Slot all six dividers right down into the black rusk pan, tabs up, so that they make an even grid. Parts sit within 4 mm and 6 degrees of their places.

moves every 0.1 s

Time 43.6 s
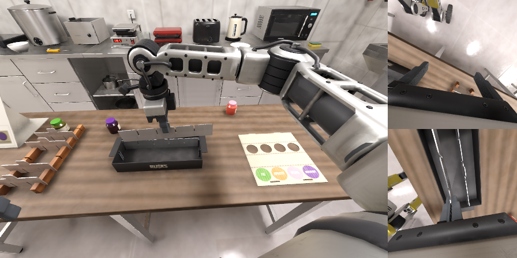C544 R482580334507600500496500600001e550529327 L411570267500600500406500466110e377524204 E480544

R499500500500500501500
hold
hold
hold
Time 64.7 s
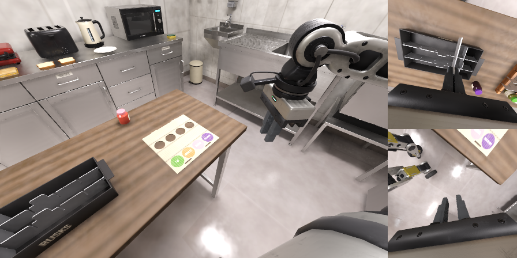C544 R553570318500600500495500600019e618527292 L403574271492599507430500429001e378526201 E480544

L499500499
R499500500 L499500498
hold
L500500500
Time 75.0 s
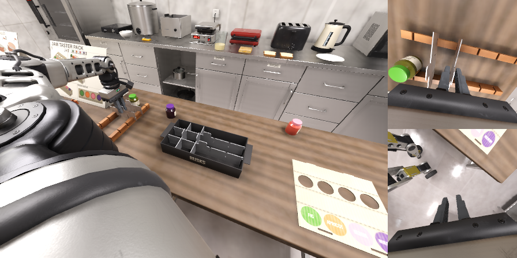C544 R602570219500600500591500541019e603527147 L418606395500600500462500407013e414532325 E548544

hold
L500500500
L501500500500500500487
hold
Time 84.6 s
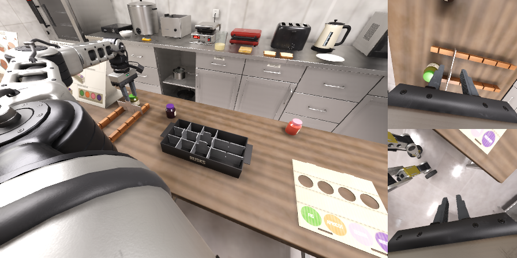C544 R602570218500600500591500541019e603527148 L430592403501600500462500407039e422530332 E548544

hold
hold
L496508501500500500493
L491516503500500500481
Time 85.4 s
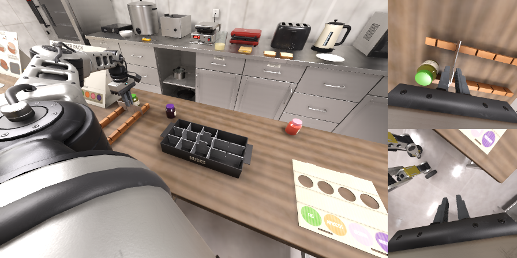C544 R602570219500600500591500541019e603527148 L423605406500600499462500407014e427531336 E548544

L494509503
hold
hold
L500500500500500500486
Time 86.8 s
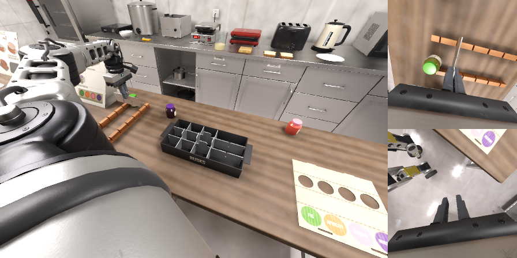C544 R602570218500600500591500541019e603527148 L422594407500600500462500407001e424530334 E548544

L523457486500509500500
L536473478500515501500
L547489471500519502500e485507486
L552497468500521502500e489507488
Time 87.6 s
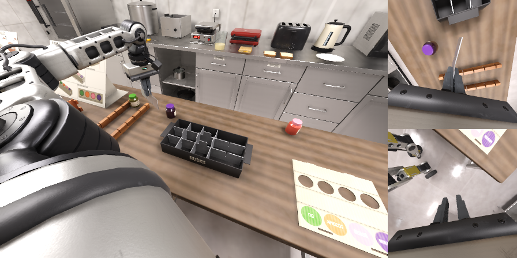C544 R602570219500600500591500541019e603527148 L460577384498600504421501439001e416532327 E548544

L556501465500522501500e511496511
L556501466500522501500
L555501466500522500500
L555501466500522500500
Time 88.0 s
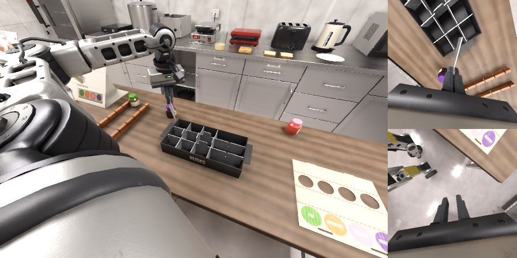C544 R602570218500600500591500541019e603527148 L484577369498600506405500468001e422529332 E548544

L555502466500522500500
L555503466501521500500e535489521
L555503467501521500500e538486521
L555502467501522499500
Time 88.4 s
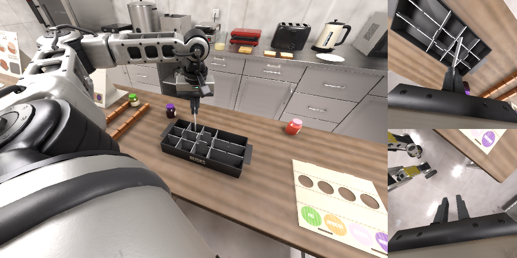C544 R602570219500600500591500541019e603527148 L508578354499600508400499500001e437524342 E548544

L554502467501521499500
L551502469501520499500
L546502472500518499500
L534502480500514499500
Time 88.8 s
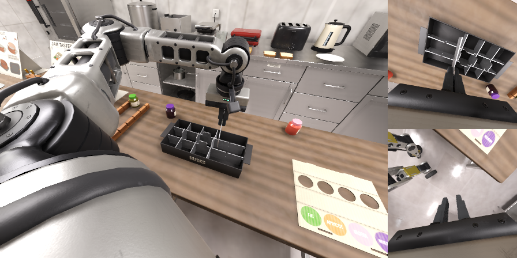C544 R602570219500600500591500541019e603527148 L530579341503600509405500530001e458521348 E548544

L521501488500509500500
L510500494500504500500
L504500497
L501500499500500499500
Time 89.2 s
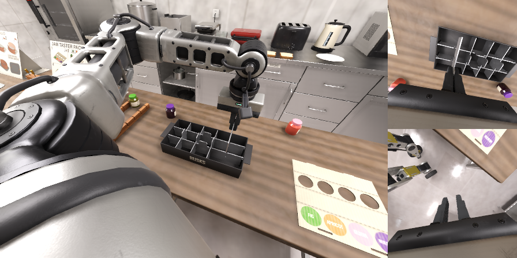C544 R602570219500600500591500541019e603527148 L536580337503600509407500538001e464521348 E548544

hold
hold
hold
hold
L500509500
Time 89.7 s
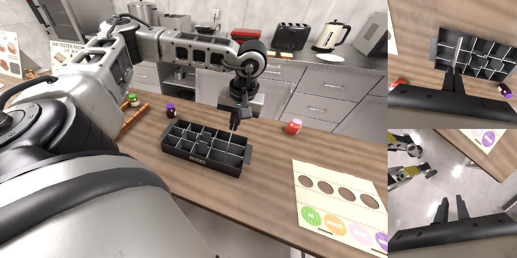C544 R602570219500600500591500541019e603527148 L536580337504599509407500538001e464521348 E548544

L500517500e503502500
L499523499
L500524499
L499520499
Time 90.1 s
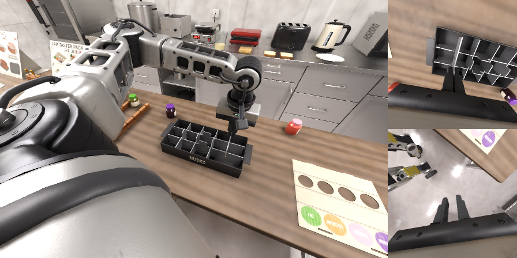C544 R602570218500600500591500541019e603527148 L536589337504599509407500538001e465523349 E548544

L499513499
L500509499
L500508498
L499507497
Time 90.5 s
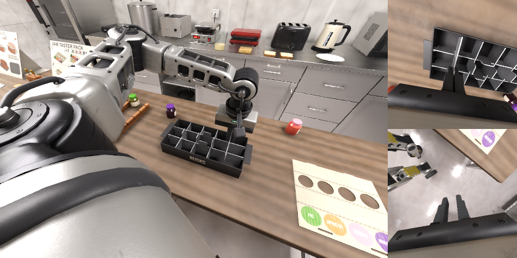C544 R602570219500600500591500541019e603527148 L536594336504599509407500538001e465525349 E548544

L499506497
L499507499
L500509500499500501500
L501509502496500502500
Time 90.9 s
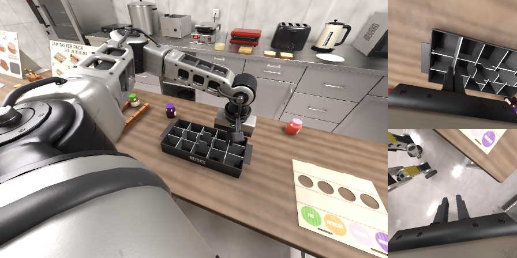C544 R602570219500600500591500541019e603527148 L536597336504600509407500538001e466527349 E548544

L501510503493500503500
L501512503494500502500
L501513502496500501500
L500514501
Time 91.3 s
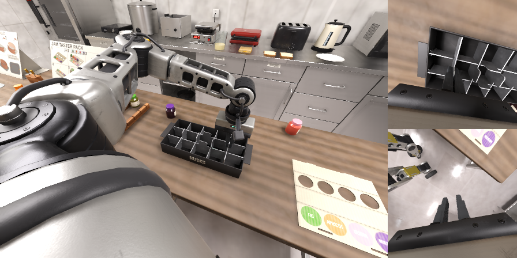C544 R602570219500600500591500541019e603527148 L536602337500600500407500538001e467529349 E548544

L500515500
L500512500
L500508500
L500504500
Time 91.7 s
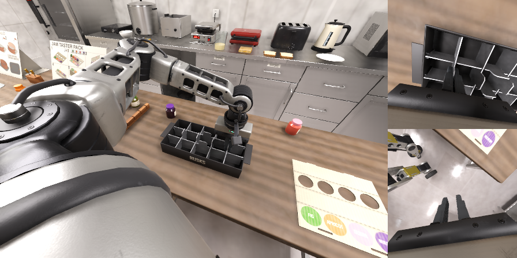C544 R602570219500600500591500541019e603527148 L536607337500600500407500538001e468531349 E548544

hold
hold
L500501500500500500515
hold
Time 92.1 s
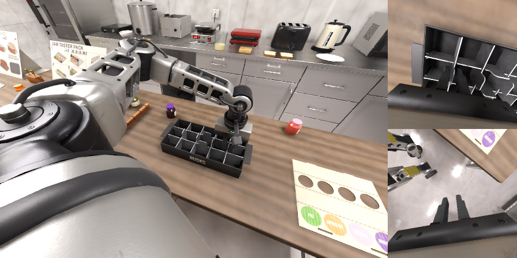C544 R602570219500600500591500541019e603527148 L536607337500600500407500538016e468531349 E548544

hold
L500499500
hold
hold
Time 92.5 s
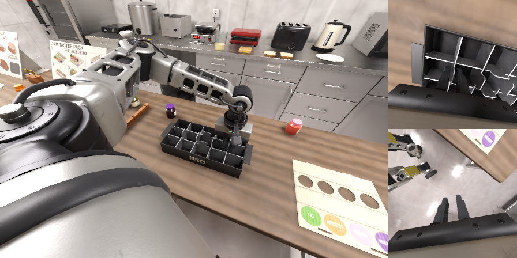C544 R602570219500600500591500541019e603527148 L536607337500600500407500538016e468531349 E548544

hold
hold
L500492500
L500481500500500500503
L500468500
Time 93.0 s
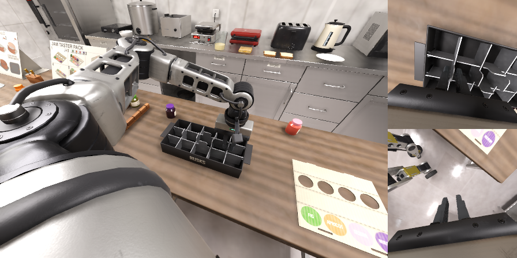C544 R602570219500600500591500541019e603527148 L536603337500600500407500538019e467530349 E548544

L500459498500500501509e495481500
L499452491e497478499
L498450484500500500509
L497454481
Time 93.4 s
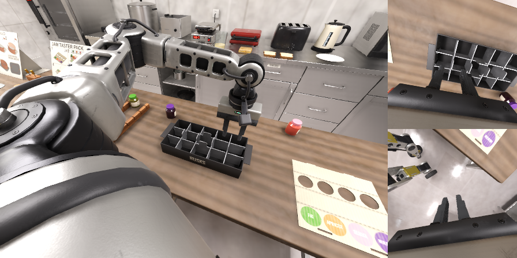C544 R602570218500600500591500541019e603527148 L536584333500600500407500538037e465522349 E548544

L497460481499500500503
L498473485
L499484491500500501500
L500492496
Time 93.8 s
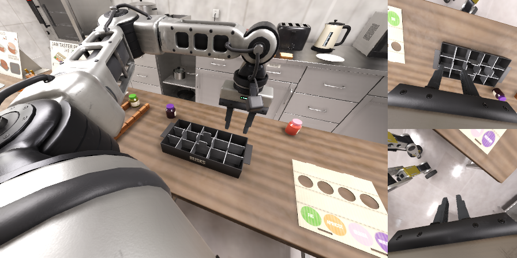C544 R602570219500600500591500541019e603527148 L535571327500600500407500538040e466517348 E548544

L500497498
L500499500
hold
L500500500
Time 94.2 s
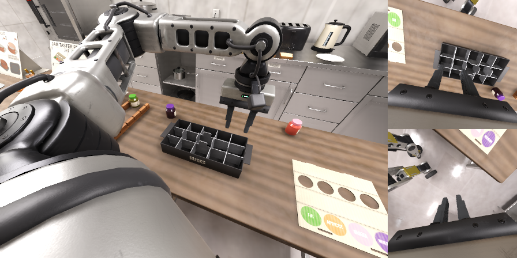C544 R602570219500600500591500541019e603527148 L535570326500600500407500538040e466517348 E548544

hold
hold
hold
hold
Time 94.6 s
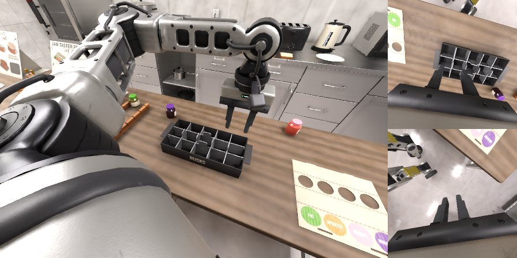C544 R602570219500600500591500541019e603527148 L535570326500600500407500538040e466517348 E548544

hold
hold
hold
hold
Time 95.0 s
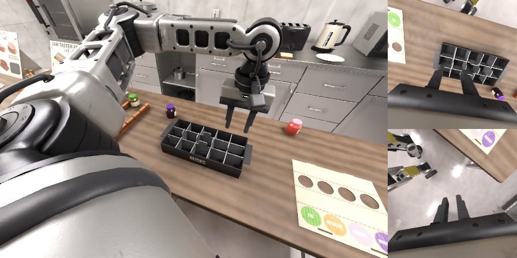C544 R602570219500600500591500541019e603527148 L535570326500600500407500538040e466517348 E548544

done
